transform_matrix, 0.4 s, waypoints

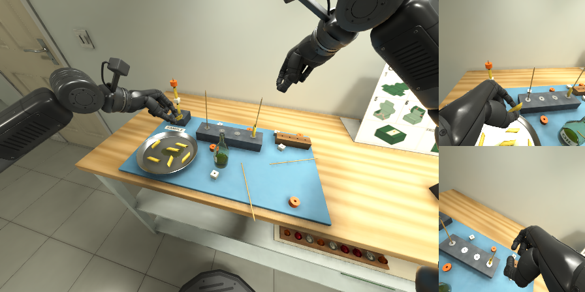R 535 -231 240, 8 25 -97, 94 -35 -1, 6, tips 18 32 107, 18 62 108, 6 44 74, -10 40 66, -21 39 60. L 572 69 144, -4 -63 -78, -97 20 -10, 0, tips 15 -36 125, 16 -59 125, 6 -43 72, -10 -40 65, -22 -39 58. Base. Head -8 35. Camera 164 -12 407, 71 -11 -70, -14 -99 2
right matrix: 0.343 0.936 0.085 0.535 0.902 -0.353 0.247 -0.231 0.261 -0.009 -0.965 0.240; gripper: 0.006; thumb: 0.018 0.032 0.107; index: 0.018 0.062 0.108; middle: 0.006 0.044 0.074; ring: -0.010 0.040 0.066; little: -0.021 0.039 0.060
left matrix: -0.218 -0.975 -0.044 0.572 -0.752 0.197 -0.629 0.069 0.622 -0.104 -0.776 0.144; gripper: 0.000; thumb: 0.015 -0.036 0.125; index: 0.016 -0.059 0.125; middle: 0.006 -0.043 0.072; ring: -0.010 -0.040 0.065; little: -0.022 -0.039 0.058
base: 0.000 0.000 0.000
head: -0.138 0.611

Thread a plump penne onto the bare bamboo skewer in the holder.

right matrix: 0.343 0.936 0.085 0.535 0.902 -0.353 0.248 -0.231 0.262 -0.008 -0.965 0.240
left matrix: -0.130 -0.991 -0.009 0.588 -0.548 0.080 -0.832 0.041 0.826 -0.103 -0.554 0.179; thumb: 0.015 -0.037 0.124; index: 0.016 -0.058 0.126; little: -0.021 -0.039 0.058
